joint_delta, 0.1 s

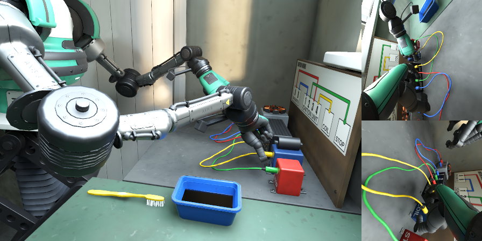R joints 50 38 -54 89 51 -49 -44, 611 -142 36, 49 -24 -84, 31 95 -8, 30, tips 15 17 108, 16 78 108, 6 44 74, -10 40 65, -21 39 59. L joints 40 24 -34 105 41 -76 -44, 546 66 107, 44 18 -88, -24 97 8, 27, tips 16 -17 107, 16 -76 108, 6 -43 74, -10 -40 66, -21 -40 60. Torso joints 274. Base. Camera 326 -690 329, 10 94 -32, 99 -10 1

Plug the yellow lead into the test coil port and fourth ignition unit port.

R501502501508498494506498t501500499i500498500m500500500r500500500l500500500 L428542545566464547560500t500500500i500500500m500500500r500500500l500500500 B500500500
